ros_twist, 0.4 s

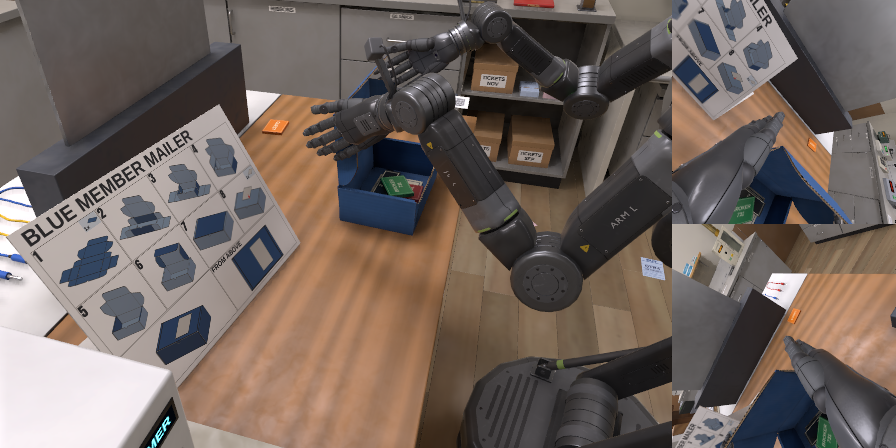R 571 -42 251, 34 92 -18, 75 -38 -54, 30, tips 55 104 74, 27 144 97, 4 153 102, -17 145 97, -40 123 85. L 555 167 249, 47 -86 -19, -68 -49 55, 29, tips 55 -104 74, 27 -144 97, 4 -153 101, -18 -145 97, -40 -123 85. Base. Camera 142 959 637, 40 -70 -59, -87 -49 0

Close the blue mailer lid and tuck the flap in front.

right_twist: {linear: {x: 0.027, y: 0.090, z: -0.004}, angular: {x: 0.00, y: 0.01, z: 0.24}}
right_gripper: {position: 0.029}
right_thumb: {thumb_x: 0.000, thumb_y: 0.000, thumb_z: 0.000}
right_index: {index_x: 0.000, index_y: 0.000, index_z: 0.000}
right_middle: {middle_x: 0.000, middle_y: 0.000, middle_z: 0.000}
right_ring: {ring_x: 0.000, ring_y: 0.000, ring_z: 0.000}
right_little: {little_x: 0.000, little_y: 0.000, little_z: 0.000}
left_twist: {linear: {x: -0.001, y: -0.052, z: -0.001}, angular: {x: 0.00, y: 0.00, z: 0.23}}
left_gripper: {position: 0.029}
left_thumb: {thumb_x: 0.000, thumb_y: 0.000, thumb_z: 0.000}
left_index: {index_x: 0.000, index_y: 0.000, index_z: 0.000}
left_middle: {middle_x: 0.000, middle_y: 0.000, middle_z: 0.000}
left_ring: {ring_x: 0.000, ring_y: 0.000, ring_z: 0.000}
left_little: {little_x: 0.000, little_y: 0.000, little_z: 0.000}
cmd_vel: {linear: {x: 0.000, y: 0.000}, angular: {z: 0.000}}
